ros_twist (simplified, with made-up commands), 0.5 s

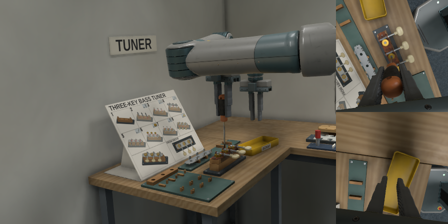R 472 -411 128, -1 0 -100, -99 15 1, 22. L 515 -112 206, 0 1 -100, -92 40 0, 33. Base. Camera 67 1153 475, 47 -86 -19, -88 -46 -6

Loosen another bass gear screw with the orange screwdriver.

right_twist: {linear: {x: 0.000, y: 0.000, z: 0.000}, angular: {x: 0.00, y: 0.00, z: 0.00}}
right_gripper: {position: 0.022}
left_twist: {linear: {x: 0.002, y: 0.000, z: 0.000}, angular: {x: 0.00, y: -0.01, z: -2.07}}
left_gripper: {position: 0.023}
cmd_vel: {linear: {x: 0.000, y: 0.000}, angular: {z: 0.000}}
